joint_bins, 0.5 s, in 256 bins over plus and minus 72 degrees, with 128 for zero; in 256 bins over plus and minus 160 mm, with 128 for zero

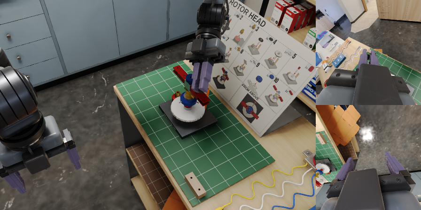R joints -17 7 -18 119 7 -101 12, 313 -168 1127, 0 0 -100, 0 -100 0, 94. L joints -52 31 0 108 -22 15 -27, 233 234 1094, 68 -59 -44, -73 -49 -48, 11. Torso joints 785. Base. Camera 644 -109 1619, -58 31 -75, 48 88 0

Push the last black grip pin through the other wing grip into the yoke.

128 128 128 128 128 128 128 255 125 126 125 92 113 198 146 0 128 128 128 128
